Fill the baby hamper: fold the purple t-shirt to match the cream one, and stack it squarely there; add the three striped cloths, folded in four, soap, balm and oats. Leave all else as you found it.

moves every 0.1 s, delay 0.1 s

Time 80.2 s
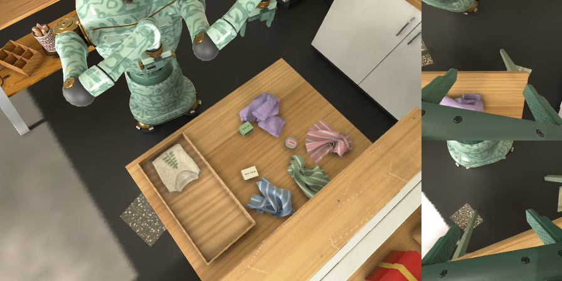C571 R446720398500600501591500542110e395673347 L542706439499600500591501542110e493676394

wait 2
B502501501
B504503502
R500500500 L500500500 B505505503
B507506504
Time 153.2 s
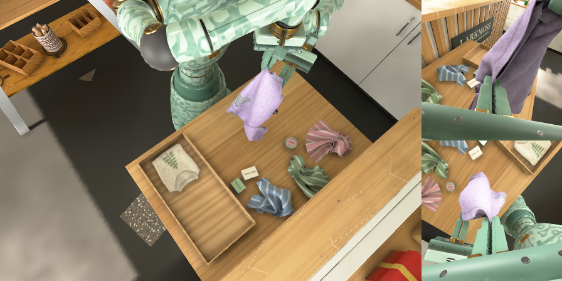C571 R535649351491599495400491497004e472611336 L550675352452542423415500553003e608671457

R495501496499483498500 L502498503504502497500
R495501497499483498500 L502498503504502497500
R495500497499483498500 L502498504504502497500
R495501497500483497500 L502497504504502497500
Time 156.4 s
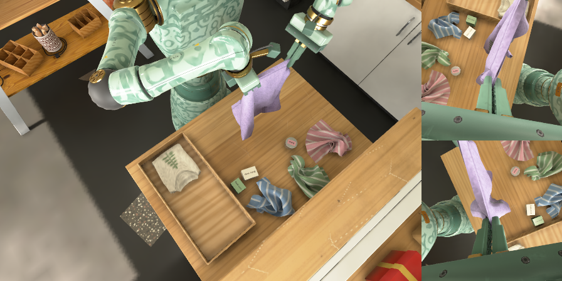C571 R525660343530594518546502411004e439629322 L554662364468590472434500575003e606634441

R499501501500490498500 L500499503503501497500
L500499501
L500499501500500500500
hold
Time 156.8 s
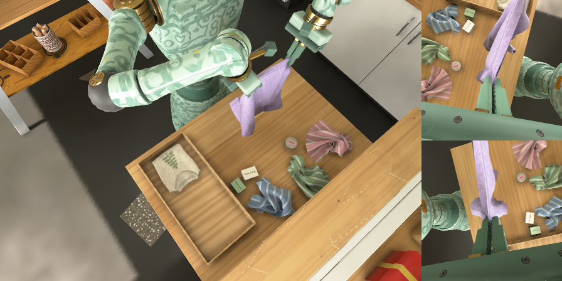C571 R524661343530593522559500419004e439631321 L554661365471593476435500576003e605631439

hold
R499499500
hold
hold
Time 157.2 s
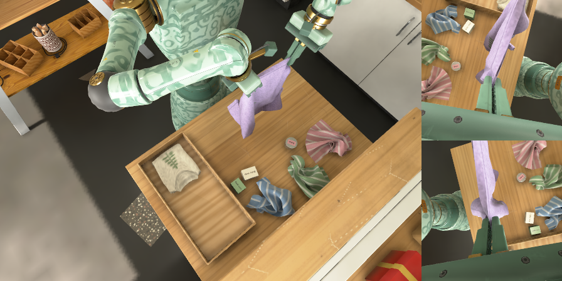C571 R524661343530593522559500419004e439631321 L554661365471593476436500576003e605631439

hold
hold
hold
hold
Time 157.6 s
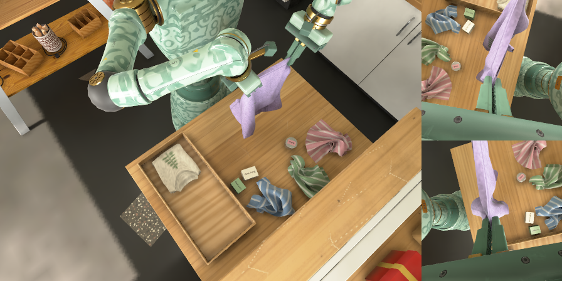C571 R524661343530593522559500419004e439631321 L554661365471593476436500576003e605631439

hold
hold
hold
hold
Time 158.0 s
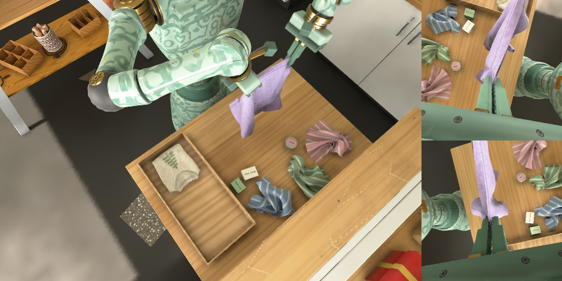C571 R524661343530593522559500419004e439631321 L554661365471593476436500576003e605631439

hold
hold
hold
hold
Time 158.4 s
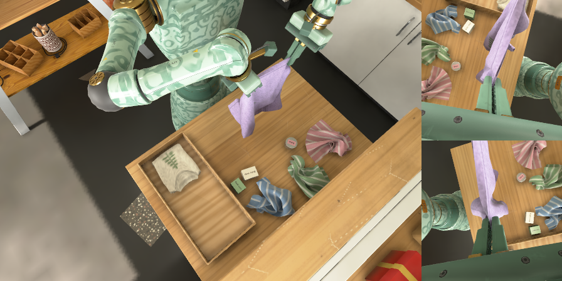C571 R524661343530593522559500419004e439631321 L554661365471593476436500576003e605631439

hold
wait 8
R493500507501499504500 L494500508504501500500
R486501514502498507500 L487500516507502500500
R481501521502498509500 L481500522509502500500
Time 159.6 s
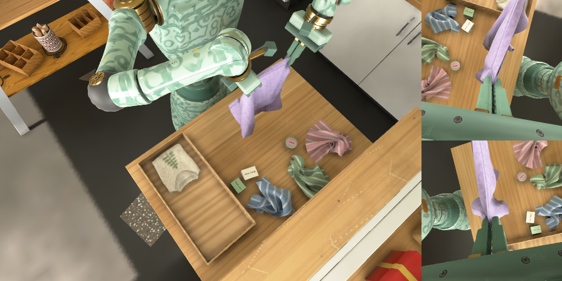C571 R523661344528593523559502419004e439630321 L553661366471593478436498577003e604631439

R477500525502498509500 L478500526509502500500
R475500527502498509500 L476500529509502500500
R475501527502498509500 L476500530510502500500
R475501527503498510500 L477501529510502500500
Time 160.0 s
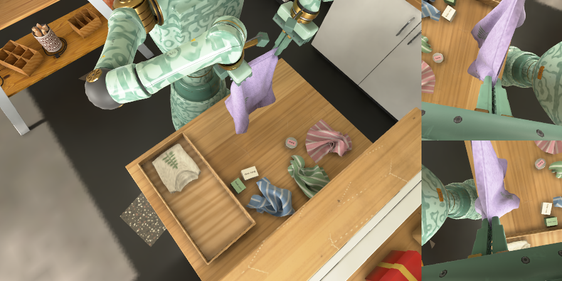C571 R514661353516595526560511421004e438628322 L544662377471595491438489578003e603629438

R476501526503498509500 L478501528509502500500
R479502525504498507500 L479502527507502502500
R480504525504499505500 L480503526506501503500
R480506526505500504500 L480506525506500504500
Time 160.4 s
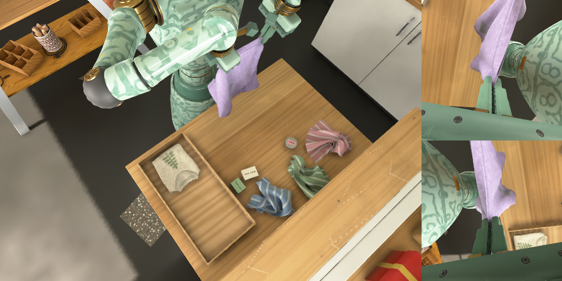C571 R504662364503595530561522423004e437628322 L535662389470595503440479577003e602628436

R479508526505500504500 L480508526505500504500
R481510523505500504500 L481510524505500504500
R483512521505500504500 L484511522505500504500
R487513517506500504500 L487513516505500504500
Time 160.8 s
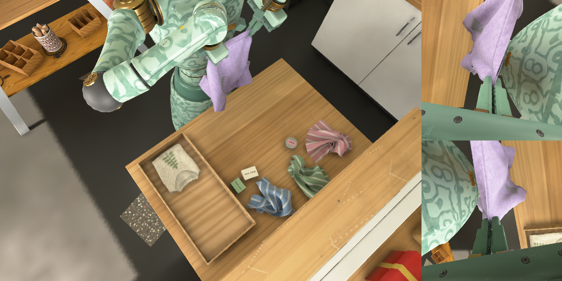C571 R496665375498593536559530425004e435632321 L527666400466593510441470575003e603633435

R491514512505500504500 L491514511505500504500
R495517507504500503500 L495517507504500504500
R497521503504500503500 L498521504503500503500
R498526502503500503500 L498527503503500502500
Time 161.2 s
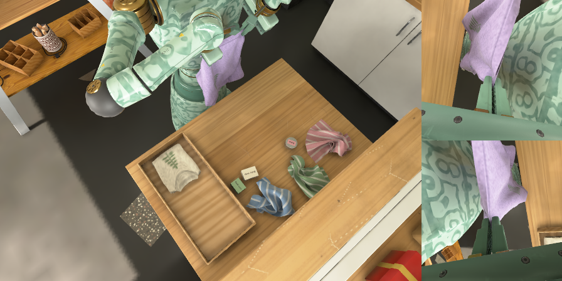C571 R492672380493590542557538427004e435637321 L523672405460590517443462573003e604640435

R499530502503500502500 L498531502503500502500
R499534502503500502500 L499534502503500502500
R499536501503500502500 L499536502503500502500
R499536501502500502500 L499537502502500502500
